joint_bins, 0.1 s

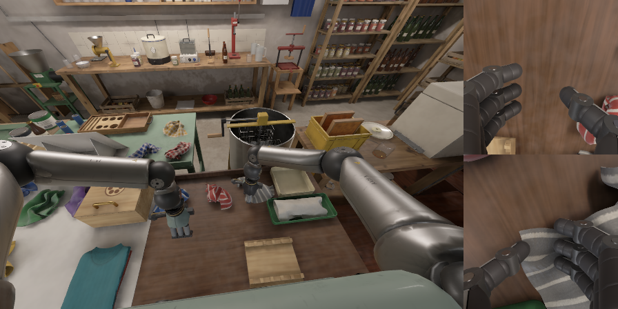R joints 69 24 -100 76 -68 -14 155, 530 -145 17, -1 -1 -100, 97 -25 0, 24, tips 0 -21 143, 23 23 146, 0 21 145, -23 21 146. L joints 89 36 -114 124 -69 -14 -5, 376 153 132, -1 0 -100, 100 0 -1, 40, tips 0 30 145, 23 -28 146, 0 -28 147, -23 -28 146. Torso joints 851. Base. Camera 135 -8 778, 68 -8 -73, -11 -99 0

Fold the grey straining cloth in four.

128 128 128 127 128 129 127 31 128 128 128 128 127 128 128 128 128 128 128 128 128 128 128 128 128 128 128 81 128 128 128 128 128 128 128 128 128 128 128 128 128 128 128 128
